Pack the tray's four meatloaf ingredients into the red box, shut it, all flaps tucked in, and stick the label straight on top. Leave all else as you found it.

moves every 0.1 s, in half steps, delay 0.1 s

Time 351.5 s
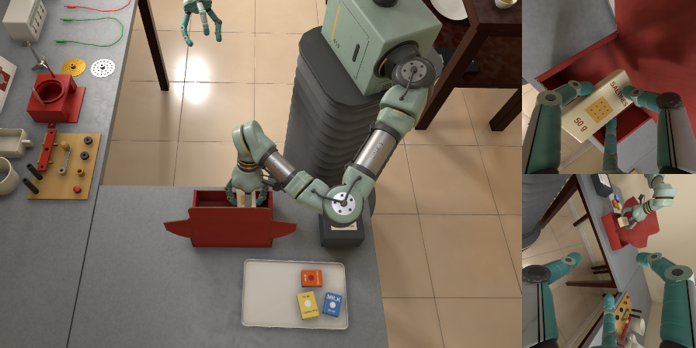C561 R465741506523547415425452454088t500447647i545526647m455526647e507732596 L492778377498593462503462407053t500531645i533485646m467485646e550728360

L432564483492504496500
L464578487
L488584492
L502576496
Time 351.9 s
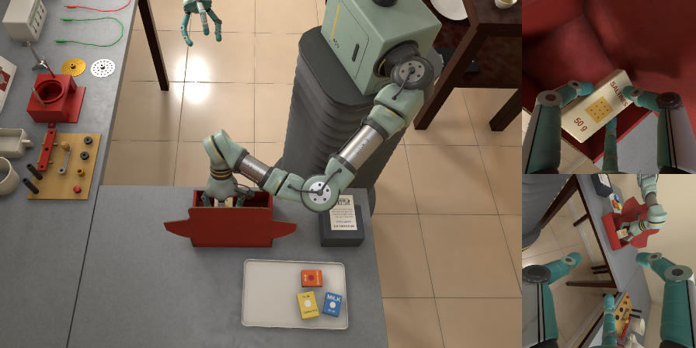C561 R465741506523547415425452454088t500447647i545526647m455526647e507732596 L480787374501591458499458409053t500531645i533485646m467485646e544736368

L506560498
L504538500
L504520500498500502500
Lt500503501i494500499m506500499
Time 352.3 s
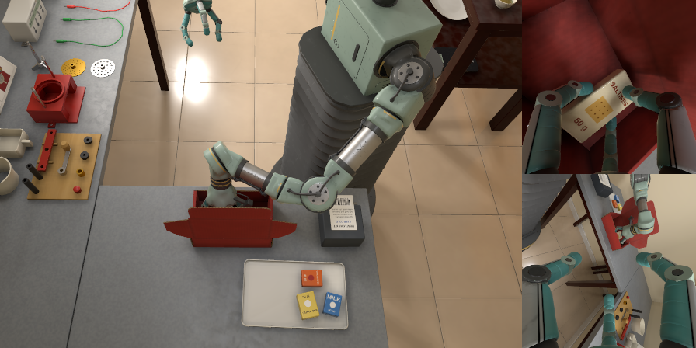C561 R465741506523547415425452454088t500447647i545526647m455526647e507732596 L480800374500591458499458409053t500531645i533485646m467485646e546743372

L504500498t500509501i501496500m500496500
Lt500513502i505493501m495493501
L504498498t500511501i505493501m495493501
Li505494500m495494500
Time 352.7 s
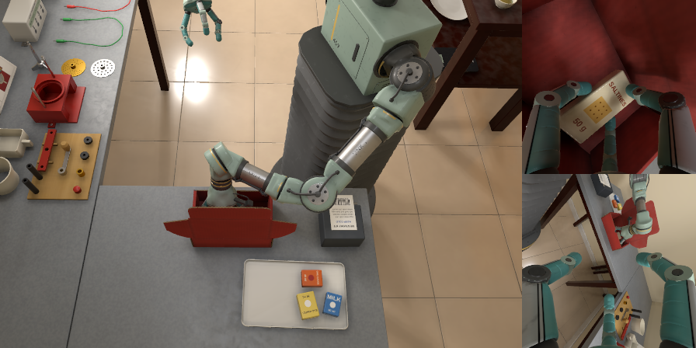C561 R465741506523547415425452454088t500447647i545526647m455526647e507732596 L480801374500590457500457410062t500538646i535482646m465482646e546744372

Li502498500m498498500
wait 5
L504498498
hold
hold
L504484498
